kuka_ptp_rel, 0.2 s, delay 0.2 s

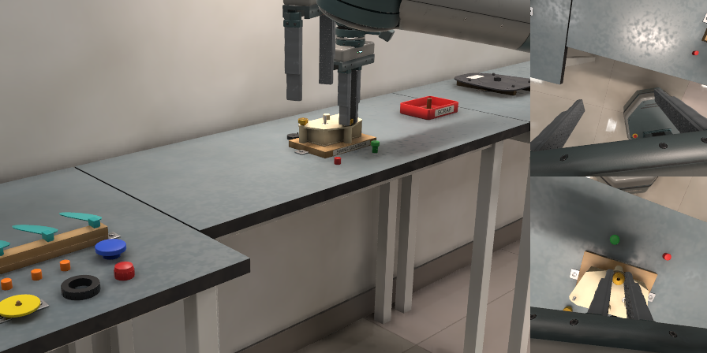R joints 92 29 -93 96 -89 87 -99, 624 -119 73, 0 0 -100, 23 97 0, 21. L joints 106 48 -88 108 104 -100 62, 559 259 230, 0 0 -100, 0 -100 0, 128. Torso joints 563. Camera 91 1384 491, 42 -85 -33, -90 -44 -1

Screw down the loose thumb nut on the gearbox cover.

R: PTP_REL {A1 0.32, A2 -0.01, A3 -0.48, A4 -0.01, A5 0.26, A6 -0.40, A7 23.73}
R: GRIP(0.0)
